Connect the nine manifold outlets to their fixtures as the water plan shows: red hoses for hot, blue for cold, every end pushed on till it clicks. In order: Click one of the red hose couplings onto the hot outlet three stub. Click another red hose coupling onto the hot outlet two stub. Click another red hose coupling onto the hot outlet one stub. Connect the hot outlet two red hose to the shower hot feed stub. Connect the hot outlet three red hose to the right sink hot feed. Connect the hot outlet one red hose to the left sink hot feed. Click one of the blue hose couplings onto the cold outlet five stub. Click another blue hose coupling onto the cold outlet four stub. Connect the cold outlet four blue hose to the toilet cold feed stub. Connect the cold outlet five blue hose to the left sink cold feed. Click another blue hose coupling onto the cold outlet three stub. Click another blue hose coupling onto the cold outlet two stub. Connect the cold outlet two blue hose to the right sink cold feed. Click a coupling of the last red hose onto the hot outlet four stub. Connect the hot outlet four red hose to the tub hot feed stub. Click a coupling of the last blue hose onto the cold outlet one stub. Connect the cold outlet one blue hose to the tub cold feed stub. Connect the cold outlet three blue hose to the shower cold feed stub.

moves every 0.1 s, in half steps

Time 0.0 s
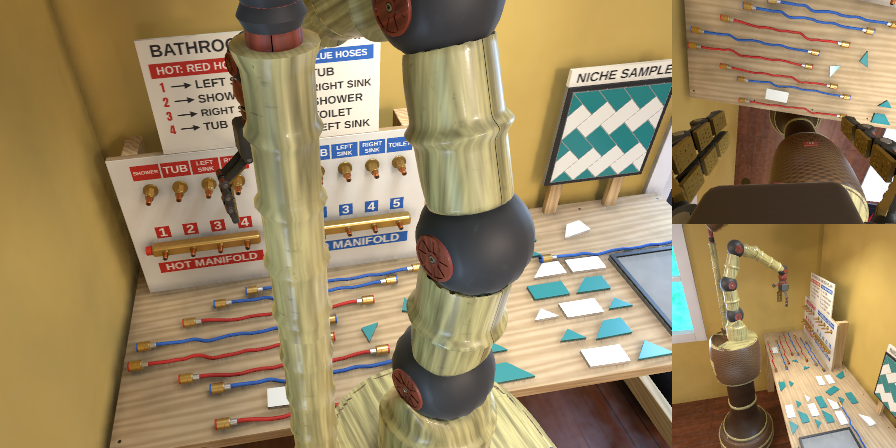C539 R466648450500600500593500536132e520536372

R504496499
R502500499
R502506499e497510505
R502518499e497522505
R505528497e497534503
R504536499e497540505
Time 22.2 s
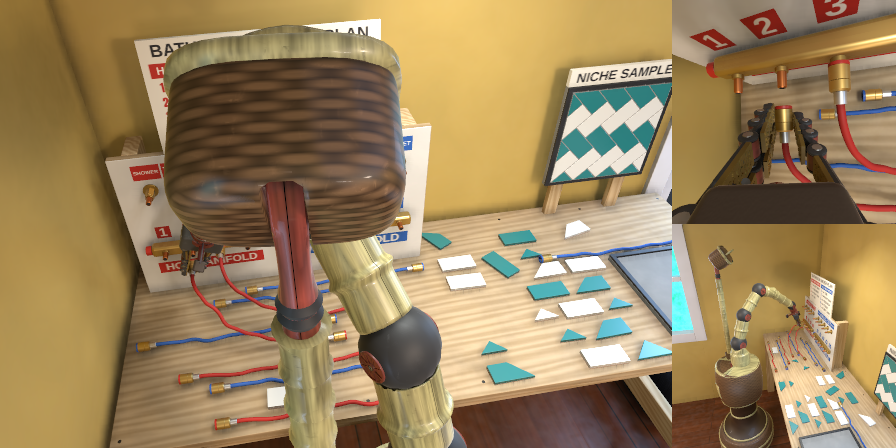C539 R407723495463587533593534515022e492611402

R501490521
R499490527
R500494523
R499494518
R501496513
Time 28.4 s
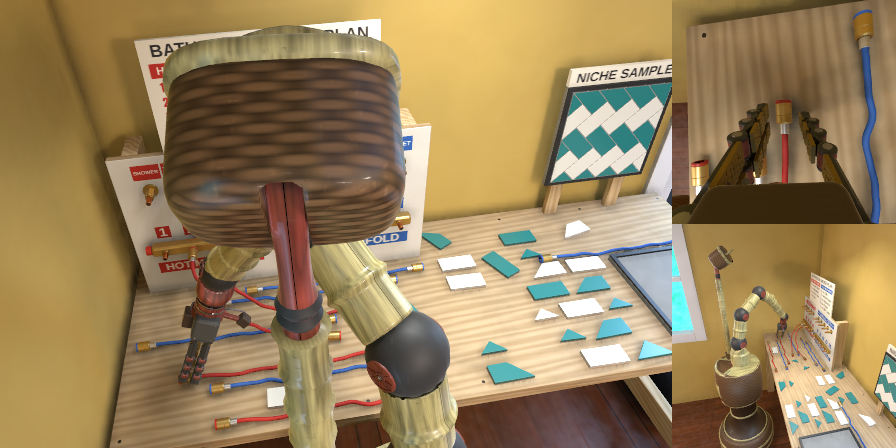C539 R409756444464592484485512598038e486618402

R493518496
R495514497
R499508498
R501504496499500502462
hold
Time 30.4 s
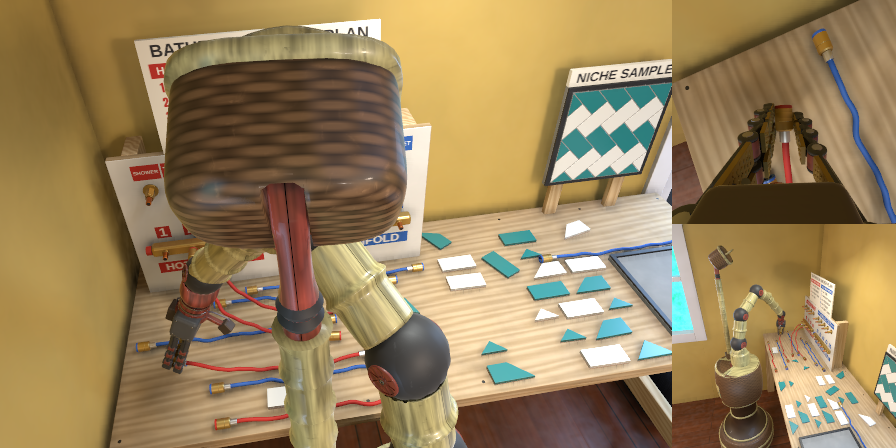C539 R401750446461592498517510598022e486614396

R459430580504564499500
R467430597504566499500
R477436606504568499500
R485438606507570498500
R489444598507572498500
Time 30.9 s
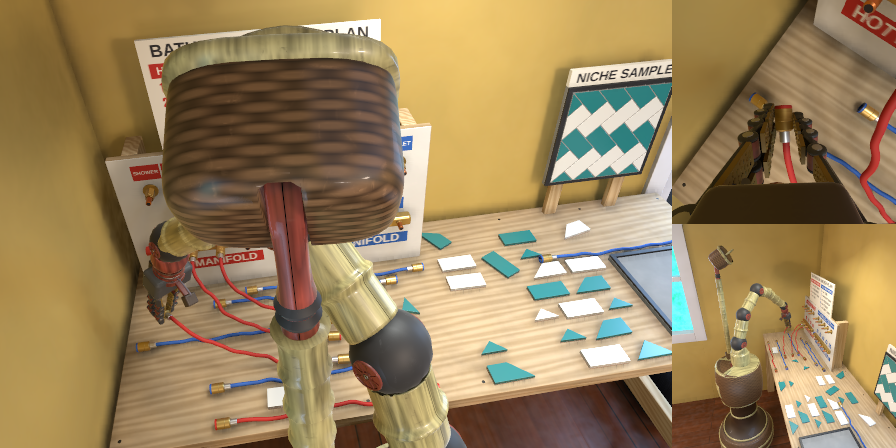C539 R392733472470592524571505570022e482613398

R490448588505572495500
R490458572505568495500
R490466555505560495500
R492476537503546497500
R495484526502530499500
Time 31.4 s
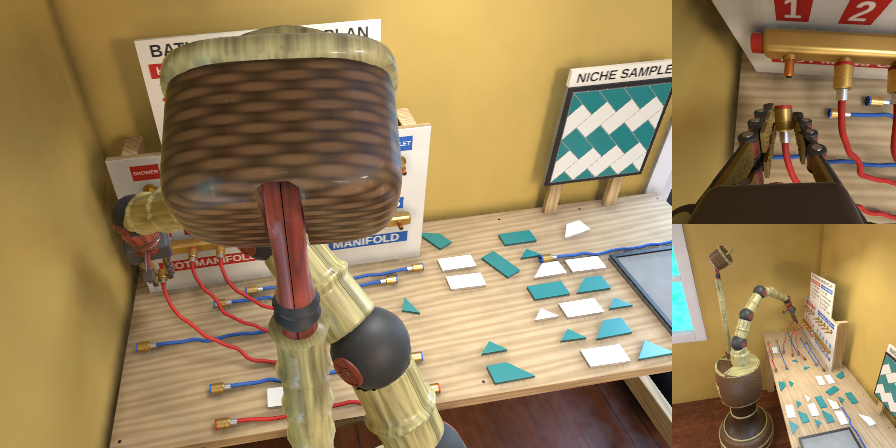C539 R389723489491592538597500523022e473620402

R500492516502518501500
hold
R504496499500502500500
R503496497
hold
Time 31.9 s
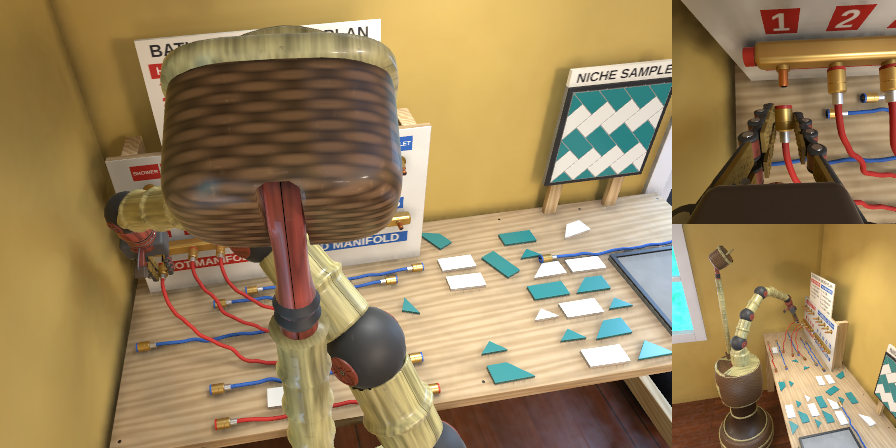C539 R388723491494592539599500516022e471622403

hold
hold
hold
hold
hold
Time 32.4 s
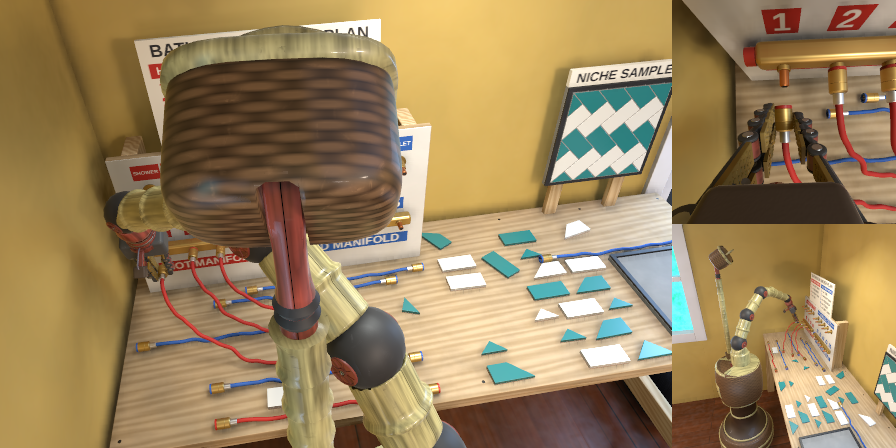C539 R388723491494592539599500516022e471622403

R503494513
R504492526498502499500
R503492530
R500496523
R500496516
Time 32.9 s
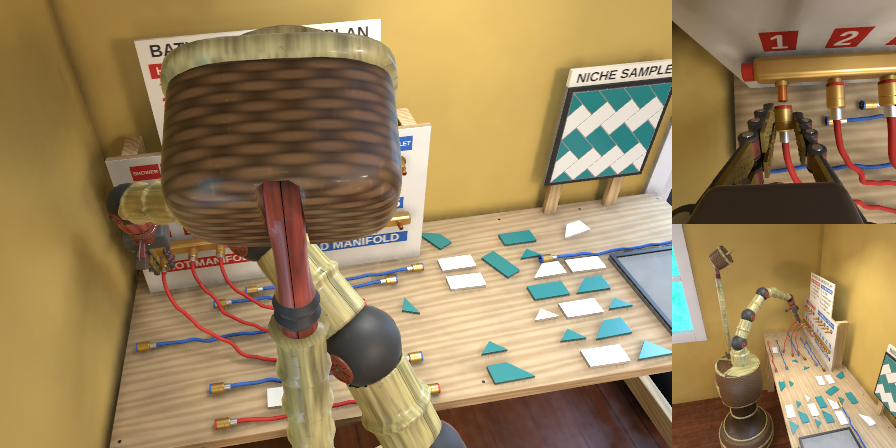C539 R388722497495592538599500515022e469624407

R501496513
R501494511
R502494507
hold
hold
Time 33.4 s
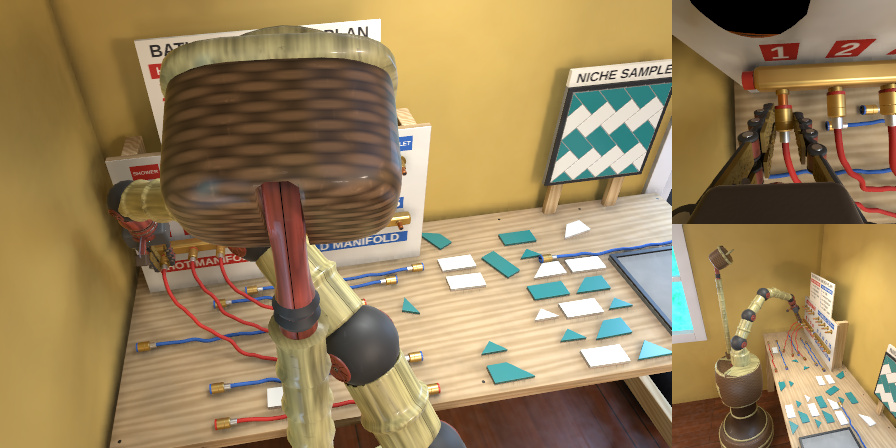C539 R388722499495592538599500515022e469626408

R502496501
R503496505
R501496511
R500496515
R500496516
R500496515
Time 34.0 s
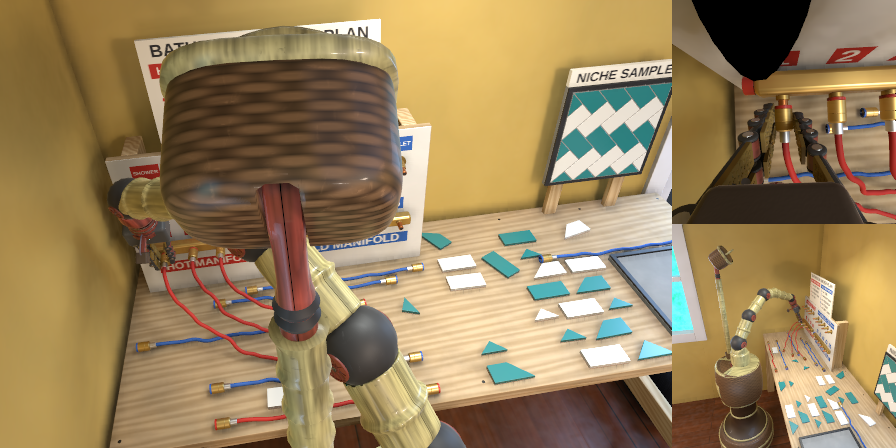C539 R387722501495593538599500515022e468627410

R500496515
R499496518
R499496520
R498496524
R498496522
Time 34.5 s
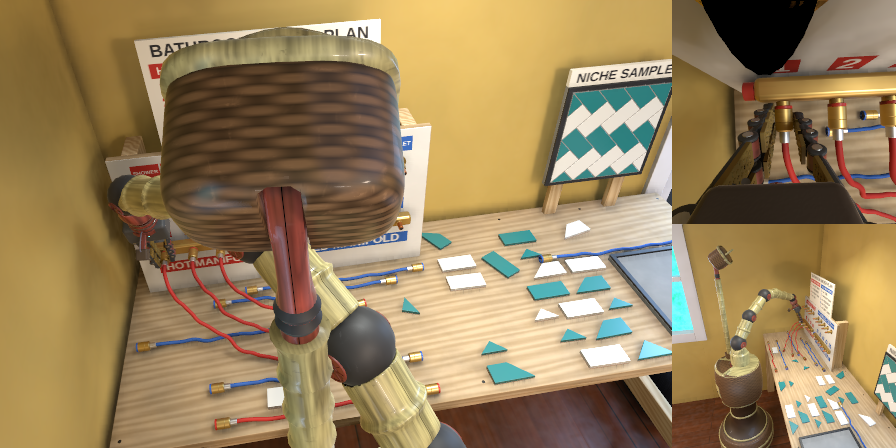C539 R387722503495593537599499515022e467629412

R502496499502500501500
hold
hold
hold
hold
hold
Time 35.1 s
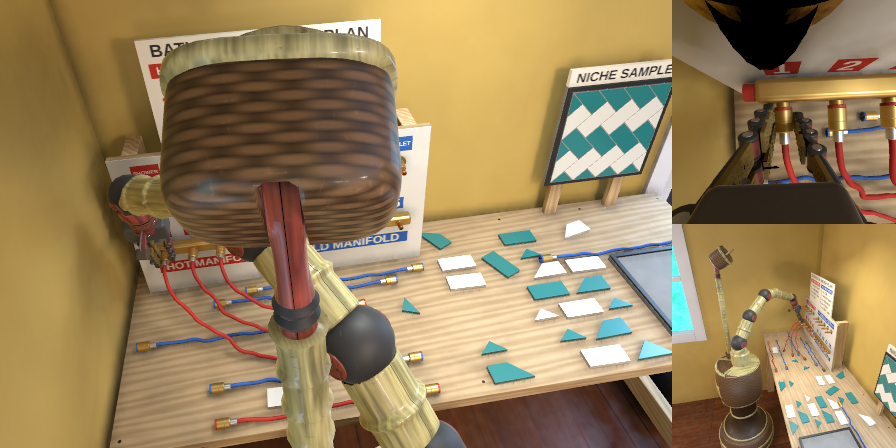C539 R387722503495593537599499515022e467628411

R504496499503500503516
hold
hold
hold
hold
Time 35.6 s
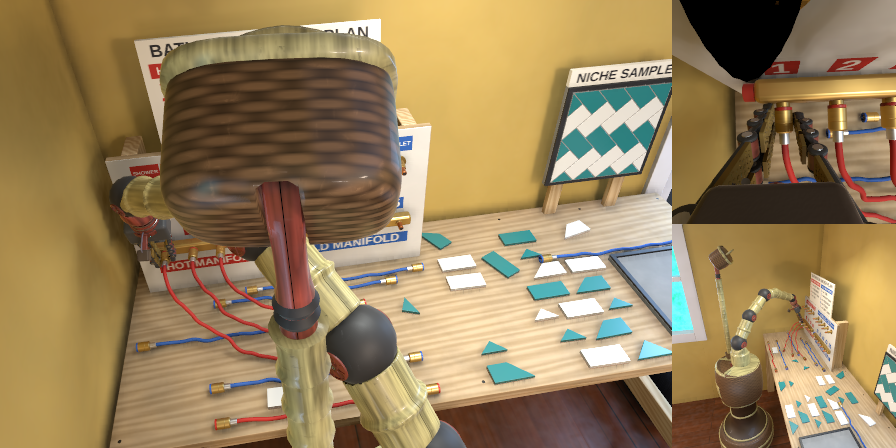C539 R387722503494592538599500515026e468627410

hold
hold
hold
R503494497
R504476491
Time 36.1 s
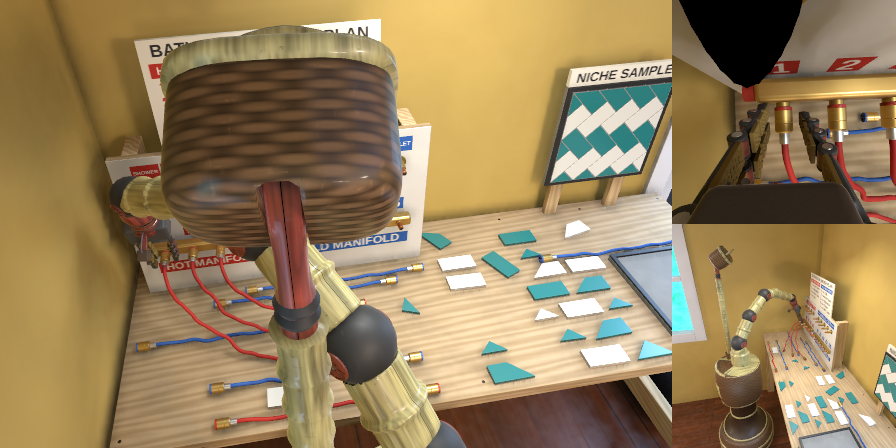C539 R387722503494592538599500515038e468627410

R509458480500504500500
R536448466499520502500
R566456453499536504500
R596470448501550504500
R615484447501558504500
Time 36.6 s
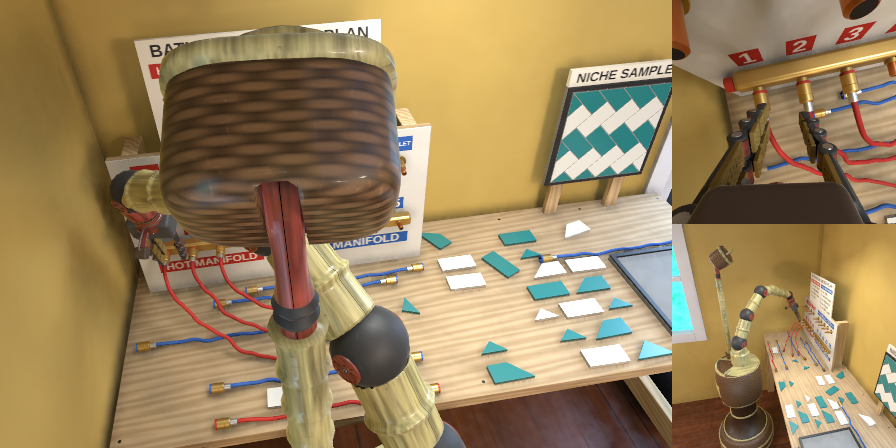C539 R395714496499592539600502499038e476618402

R623502449499562504500
R624510452498564506500
R624520454498564506500
R624524454499564504500
R625532456499564504500
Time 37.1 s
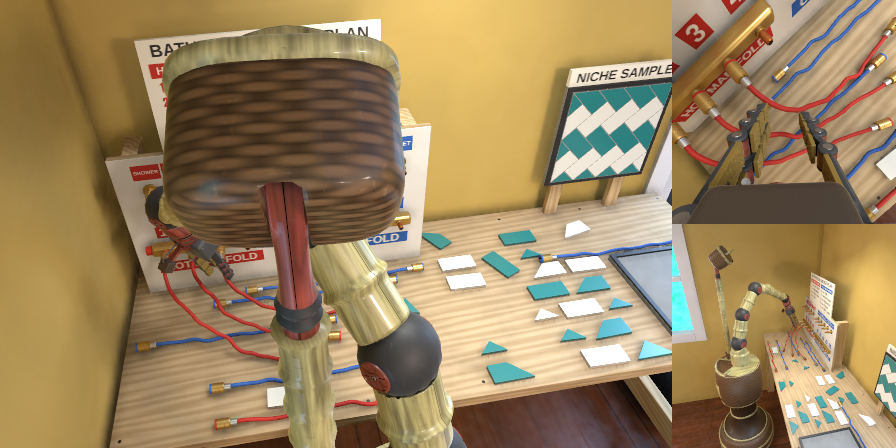C539 R425716483514592536585508448038e489609394

R624540460499564504500
R621548463501564504500
R618554467501560502500
R615558470501556502500
R612562473501552502500
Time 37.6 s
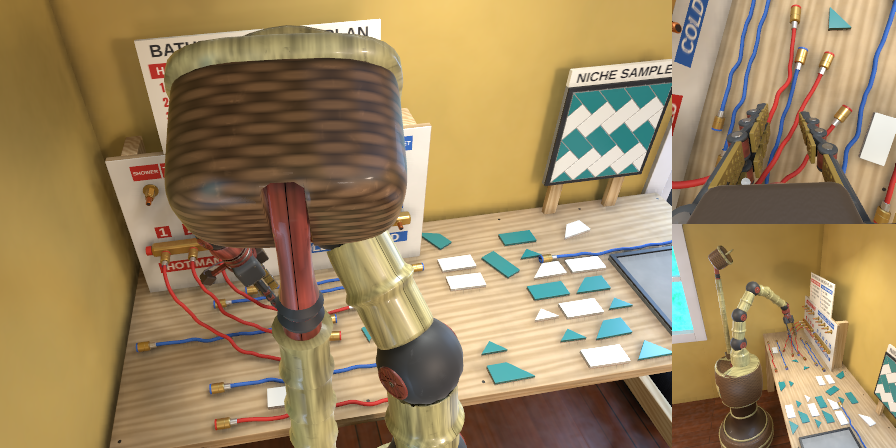C539 R458729473528593525542512410038e498606392

R609568477501548502500
R604572480502542501500
R588566486502534501500
R567556490502526501500
R541542494500518500500
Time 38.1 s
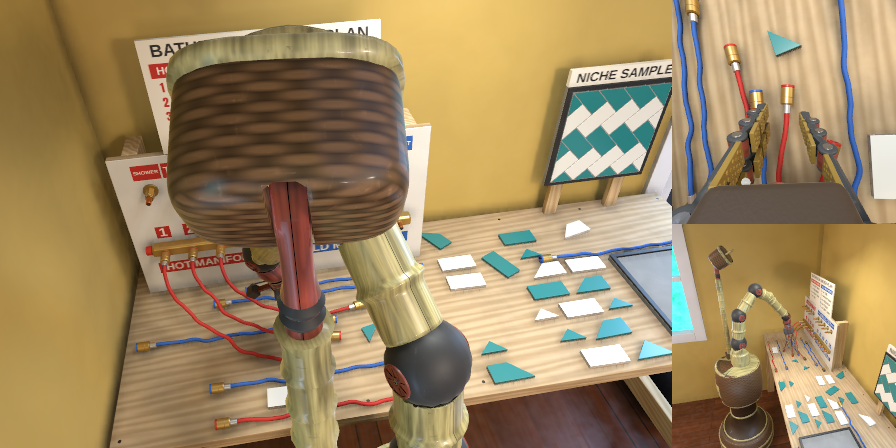C539 R481747469533593516508514401038e502609397

R523528498500510500500
hold
R506500500502502501500
hold
hold
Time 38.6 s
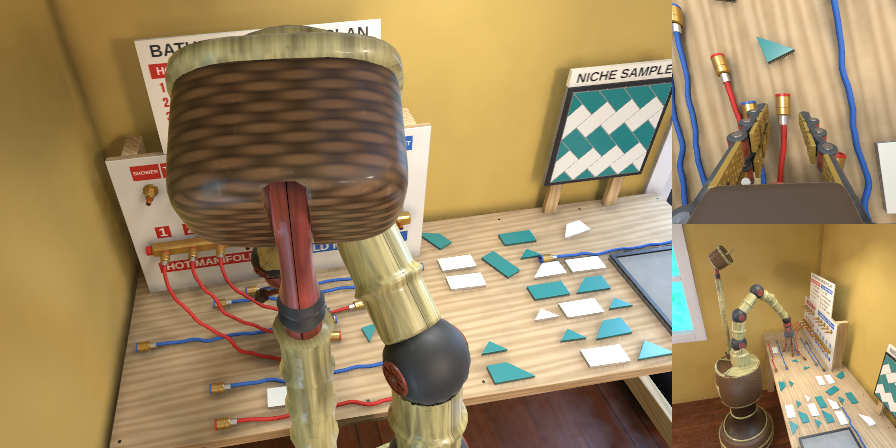C539 R484751469534593514503514401038e502610399

hold
R506506502499500498500
R511514505497500495500
R513520505497502495500
R513520505499502496500
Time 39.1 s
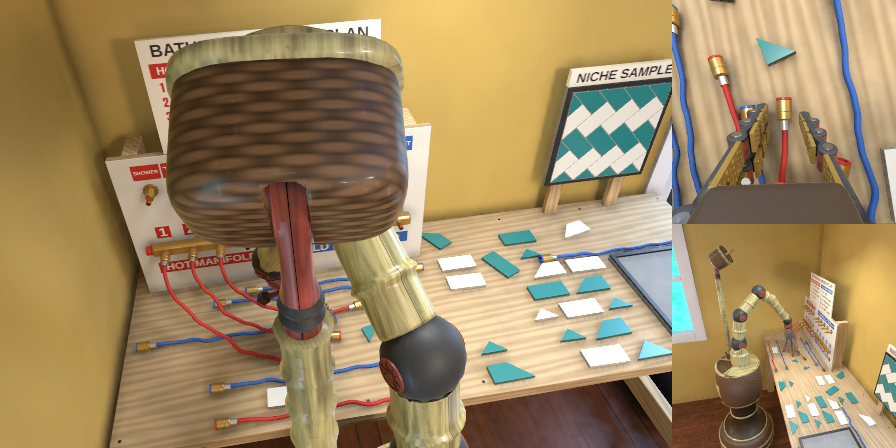C539 R486754470536592512503512401038e500612402

R514520502
R514520502
R512516501
R508512502500500500500
R506508500
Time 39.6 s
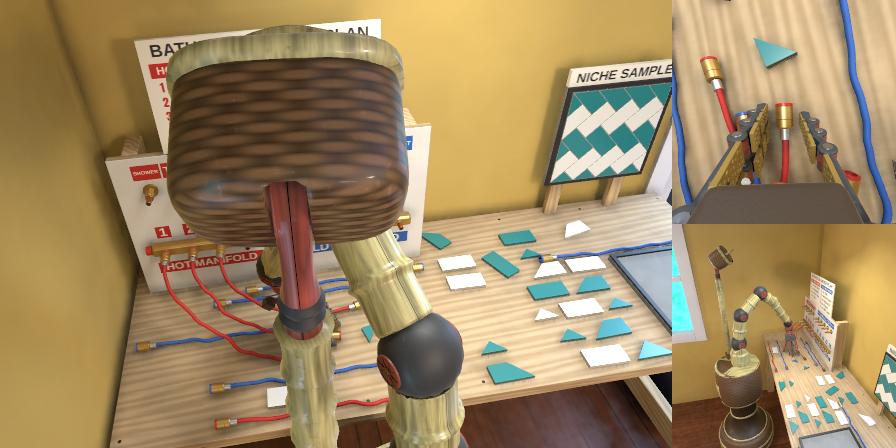C539 R488759471538592512503512401038e499615405

R504504499500500500462
hold
hold
hold
hold
hold
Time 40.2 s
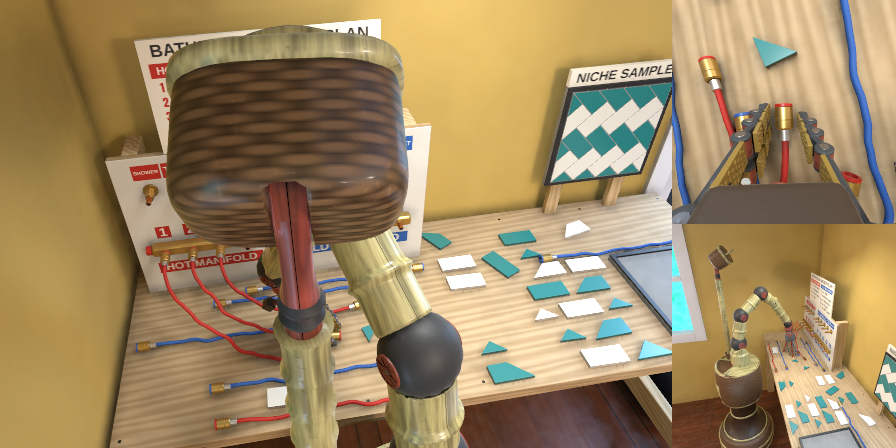C539 R488760470538592512503512401030e499615405

hold
hold
hold
hold
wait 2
R492478498500496500500
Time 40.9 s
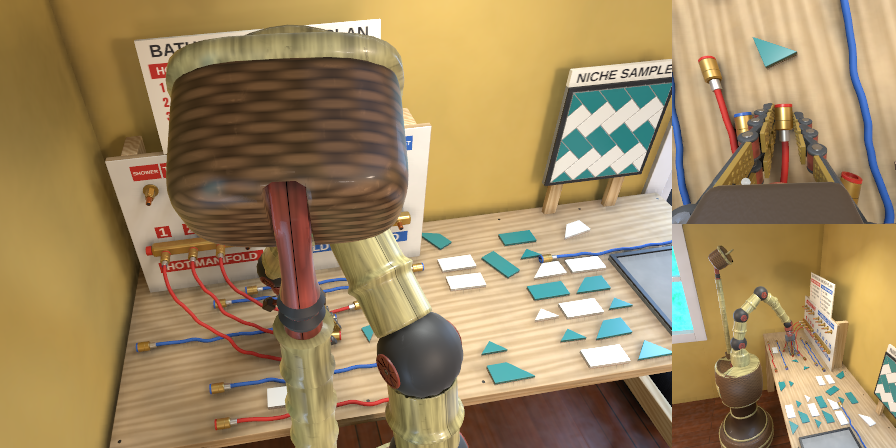C539 R488760470538592512503512401022e499615405

R476456496500490500500
R452430500500482500500
R431420503498478499500
R412412512496472499500
R400412518496466499500
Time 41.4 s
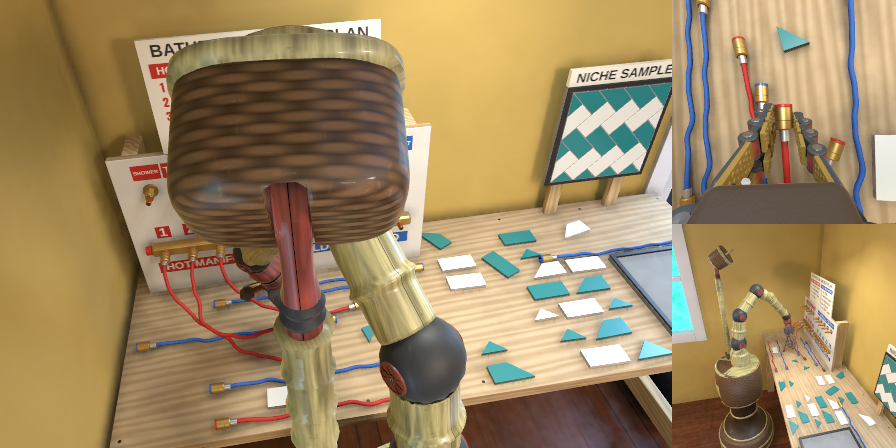C539 R475744471536592517519511402022e498610398

R393412524496460499500
R391414523496456499500
R390414525496452501500
R392416526498448501500
R392414526498444499500
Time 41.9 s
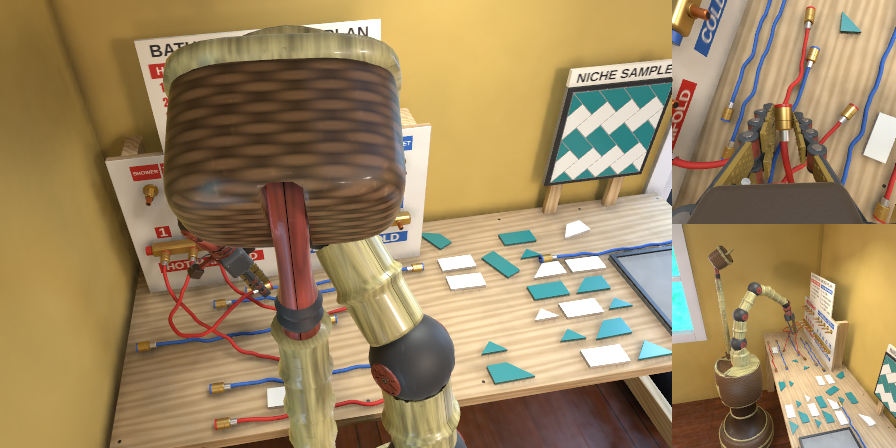C539 R446722478528592527555508417022e493608394

R392414526499442498500
R390412525499438498500
R391414523497436497500
R393412522499434498500
R392412519499434498500
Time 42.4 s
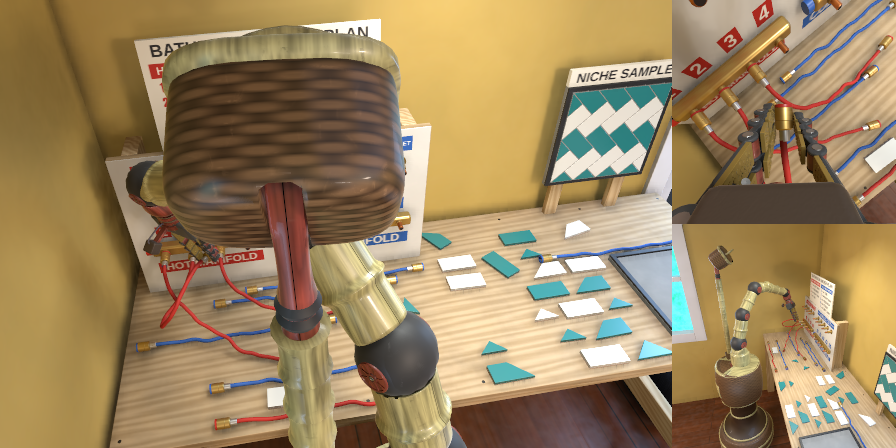C539 R418701484513592536591503458022e487609394

R392412517501434498500
R395416516501436498500
R407428517501444498500
R426444516501456498500
R452464517502470499500
